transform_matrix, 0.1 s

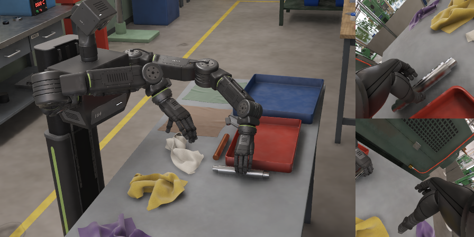R 553 -133 1067, 0 0 -100, 100 0 0, 81, tips 13 -10 103, 18 89 104, 3 90 105, -11 90 102, -24 88 86. L 634 96 853, 0 0 -100, -29 96 0, 41, tips 13 -14 105, 18 -66 105, 3 -67 105, -10 -68 102, -23 -69 92. Base. Camera 1356 -1224 1757, -54 73 -43, 82 58 -5
right matrix: -0.001 1.000 -0.001 0.553 1.000 0.001 -0.001 -0.133 -0.001 -0.001 -1.000 1.067; gripper: 0.081; thumb: 0.013 -0.010 0.103; index: 0.018 0.089 0.104; middle: 0.003 0.090 0.105; ring: -0.011 0.090 0.102; little: -0.024 0.088 0.086
left matrix: -0.956 -0.294 -0.003 0.634 -0.294 0.956 0.004 0.096 0.002 0.004 -1.000 0.853; gripper: 0.041; thumb: 0.013 -0.014 0.105; index: 0.018 -0.066 0.105; middle: 0.003 -0.067 0.105; ring: -0.010 -0.068 0.102; little: -0.023 -0.069 0.092
base: 0.000 0.000 0.000

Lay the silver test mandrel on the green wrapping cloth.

right matrix: -0.001 1.000 -0.001 0.553 1.000 0.001 -0.002 -0.133 -0.002 -0.001 -1.000 1.067
left matrix: -0.956 -0.294 -0.002 0.634 -0.294 0.956 0.004 0.097 0.001 0.005 -1.000 0.838; gripper: 0.040; thumb: 0.013 -0.012 0.105; index: 0.018 -0.067 0.105; middle: 0.003 -0.066 0.105; ring: -0.010 -0.067 0.102
